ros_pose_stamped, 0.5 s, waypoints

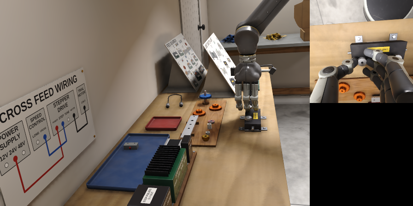R 506 -162 61, 0 0 -100, -30 96 0, 20, tips 0 -20 175, 30 15 176, 0 23 179, -30 15 176. Base. Camera -36 990 520, 64 -70 -32, -76 -64 -11
pose: {position: {x: 0.5060, y: -0.1616, z: 0.0607}, orientation: {x: -0.149, y: 0.989, z: 0.000, w: 0.000}}
gripper: {position: 0.0199}
thumb: {thumb_x: 0.0000, thumb_y: -0.0204, thumb_z: 0.1750}
index: {index_x: 0.0303, index_y: 0.0149, index_z: 0.1763}
middle: {middle_x: 0.0000, middle_y: 0.0228, middle_z: 0.1789}
ring: {ring_x: -0.0303, ring_y: 0.0151, ring_z: 0.1764}
base: {forward: 0.0000, left: 0.0000, turn_left: 0.000}

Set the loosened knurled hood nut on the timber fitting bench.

pose: {position: {x: 0.5058, y: -0.1616, z: 0.0618}, orientation: {x: -0.594, y: 0.804, z: 0.000, w: 0.001}}
gripper: {position: 0.0049}
thumb: {thumb_x: 0.0000, thumb_y: -0.0124, thumb_z: 0.1717}
index: {index_x: 0.0303, index_y: 0.0147, index_z: 0.1766}
middle: {middle_x: 0.0000, middle_y: 0.0117, middle_z: 0.1756}
ring: {ring_x: -0.0303, ring_y: 0.0149, ring_z: 0.1766}
